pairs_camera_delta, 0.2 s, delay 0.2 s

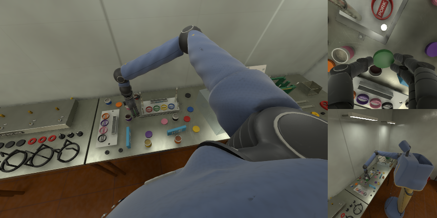R -251 26 976, 0 61 79, 53 67 -52, 47, tips 0 -35 176, 15 38 178, -15 32 177. Base. Head -30 52. Camera 889, 0 -61 -79

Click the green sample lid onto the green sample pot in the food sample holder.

position x=+27 y=+60 z=-12 rotation rx=-0.5 ry=+1.1 rz=+1.6 grip=-15 thumb thumb_x=+0 thumb_y=+6 thumb_z=-2 index index_x=+0 index_y=-10 index_z=-2 middle middle_x=+0 middle_y=-1 middle_z=+0 | base forward=+0 left=+0 turn_left=+0.0 | head pan=+0.1 tilt=+0.0
